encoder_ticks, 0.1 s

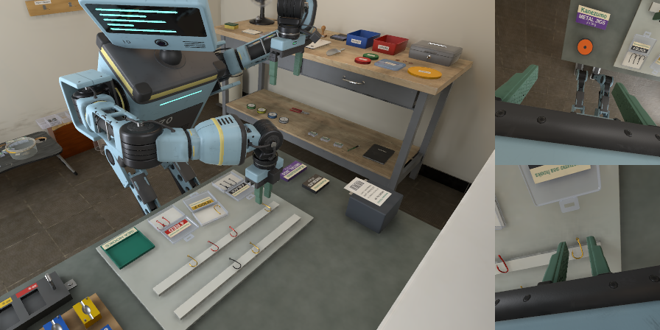R joints 128 10 -96 76 96 -86 -115, 569 -16 47, 0 1 -100, 0 100 1, 28. L joints 154 45 -80 103 121 -114 66, 429 227 317, 0 0 -100, 0 -100 0, 110. Torso joints 316. Base. Camera 1045 -602 687, -56 60 -57, 72 69 2
3503,2166,953,2907,3143,1075,734,28,3800,2563,1135,3217,3421,747,2802,110,316,0,0,2048

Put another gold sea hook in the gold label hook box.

3503,2167,953,2908,3142,1075,735,14,3800,2563,1135,3217,3421,747,2802,110,316,0,0,2048
